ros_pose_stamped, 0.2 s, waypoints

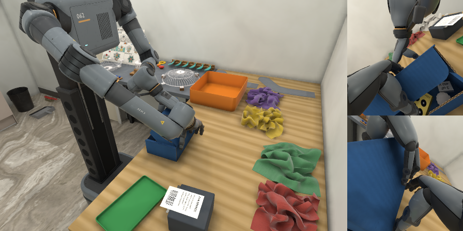R 594 -65 61, -7 0 -100, 2 100 0, 96, tips 17 -13 122, 28 99 125, 6 107 124, -18 107 121. L 503 -39 106, 8 3 -100, -99 -6 -8, 92, tips 18 7 123, 29 -102 125, 6 -102 124, -17 -102 121. Base. Camera 894 -687 639, -42 72 -55, 88 48 -4
right_pose: {position: {x: 0.5939, y: -0.0652, z: 0.0613}, orientation: {x: -0.008, y: -0.999, z: -0.001, w: 0.036}}
right_gripper: {position: 0.0960}
right_thumb: {thumb_x: 0.0169, thumb_y: -0.0131, thumb_z: 0.1216}
right_index: {index_x: 0.0283, index_y: 0.0988, index_z: 0.1251}
right_middle: {middle_x: 0.0056, middle_y: 0.1069, middle_z: 0.1243}
right_ring: {ring_x: -0.0180, ring_y: 0.1070, ring_z: 0.1214}
left_pose: {position: {x: 0.5028, y: -0.0395, z: 0.1060}, orientation: {x: -0.729, y: 0.683, z: -0.021, w: 0.037}}
left_gripper: {position: 0.0921}
left_thumb: {thumb_x: 0.0175, thumb_y: 0.0065, thumb_z: 0.1230}
left_index: {index_x: 0.0287, index_y: -0.1020, index_z: 0.1245}
left_middle: {middle_x: 0.0056, middle_y: -0.1020, middle_z: 0.1244}
left_ring: {ring_x: -0.0175, ring_y: -0.1016, ring_z: 0.1212}
base: {forward: 0.0000, left: 0.0000, turn_left: 0.000}

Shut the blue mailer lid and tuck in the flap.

right_pose: {position: {x: 0.5933, y: -0.0652, z: 0.0612}, orientation: {x: -0.005, y: -0.999, z: -0.001, w: 0.036}}
right_thumb: {thumb_x: 0.0173, thumb_y: -0.0129, thumb_z: 0.1217}
right_index: {index_x: 0.0283, index_y: 0.0956, index_z: 0.1258}
right_middle: {middle_x: 0.0056, middle_y: 0.1071, middle_z: 0.1242}
right_ring: {ring_x: -0.0181, ring_y: 0.1070, ring_z: 0.1214}
left_pose: {position: {x: 0.5039, y: -0.0395, z: 0.1048}, orientation: {x: -0.726, y: 0.687, z: 0.005, w: 0.012}}
left_gripper: {position: 0.0779}
left_thumb: {thumb_x: 0.0172, thumb_y: 0.0034, thumb_z: 0.1237}
left_index: {index_x: 0.0286, index_y: -0.1010, index_z: 0.1249}
left_middle: {middle_x: 0.0056, middle_y: -0.1014, middle_z: 0.1245}
left_ring: {ring_x: -0.0177, ring_y: -0.1023, ring_z: 0.1213}
base: {forward: -0.0002, left: 0.0000, turn_left: 0.000}
